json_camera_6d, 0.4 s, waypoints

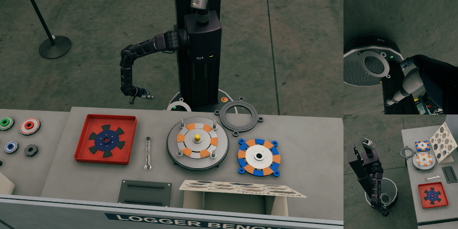R -125 -114 2169, 98 18 11, -11 -1 99, 81, tips 12 -11 103, 20 89 104, 5 89 105, -8 34 55, -18 33 50. Base. Camera 2170, -7 -58 -81
{"arm": {"position": [-0.125, -0.114, 2.169], "rotation": [-0.184, 0.983, -0.010, -0.114, -0.011, 0.993], "gripper": 0.081, "thumb": [0.012, -0.011, 0.103], "index": [0.020, 0.089, 0.104], "middle": [0.005, 0.089, 0.105], "ring": [-0.008, 0.034, 0.055], "little": [-0.018, 0.033, 0.050]}, "base": [0.000, 0.000, 0.000]}

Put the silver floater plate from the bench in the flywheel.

{"arm": {"position": [-0.117, -0.052, 2.254], "rotation": [-0.184, 0.983, -0.010, -0.114, -0.012, 0.993], "gripper": 0.081, "thumb": [0.012, -0.012, 0.103], "index": [0.020, 0.089, 0.104], "middle": [0.005, 0.089, 0.105], "ring": [-0.008, 0.033, 0.056], "little": [-0.018, 0.033, 0.050]}, "base": [0.000, 0.000, 0.000]}
